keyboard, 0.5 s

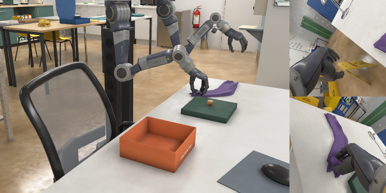R 282 486 1432, 2 100 0, 98 -2 19, 20, tips 15 27 125, 21 62 126, 4 62 125, -13 60 122, -28 62 109. L 567 331 1763, 29 94 16, -79 14 59, 46, tips 15 -17 124, 21 -77 126, 4 -77 125, -13 -78 122, -28 -80 109. Base. Camera 504, 1 34 94, 100 -2 0

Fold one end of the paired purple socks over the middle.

R> d6 w2 x20 thumb 0 8 0 index 0 -10 0 middle 0 -7 0 ring 0 -9 0 little 0 -9 0 L> x1
